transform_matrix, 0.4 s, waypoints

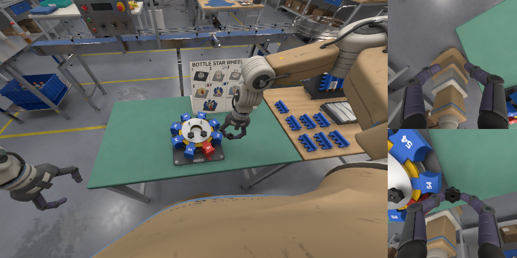R 341 -278 117, 0 0 -100, -50 -87 0, 27, tips 0 -22 146, 0 22 146. L 289 346 153, 0 0 -100, 83 -56 0, 47, tips 0 32 146, 0 -32 146. Base. Head -17 54. Camera 87 -21 621, 55 -17 -82, -30 -95 0
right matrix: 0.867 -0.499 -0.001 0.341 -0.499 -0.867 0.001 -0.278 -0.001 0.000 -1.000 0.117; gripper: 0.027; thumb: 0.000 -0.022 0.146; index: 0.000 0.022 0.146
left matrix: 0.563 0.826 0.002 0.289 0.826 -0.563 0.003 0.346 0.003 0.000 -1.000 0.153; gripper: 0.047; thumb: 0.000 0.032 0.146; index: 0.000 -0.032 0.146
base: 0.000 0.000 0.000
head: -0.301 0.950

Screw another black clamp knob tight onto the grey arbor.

right matrix: 0.989 0.151 0.002 0.411 0.151 -0.989 -0.005 -0.224 0.001 0.006 -1.000 0.146; gripper: 0.012; thumb: 0.000 0.001 0.136; index: 0.000 -0.011 0.130
left matrix: 0.558 0.830 0.002 0.289 0.830 -0.558 0.001 0.346 0.001 0.001 -1.000 0.153; gripper: 0.048; index: 0.000 -0.031 0.146
head: -0.299 0.950
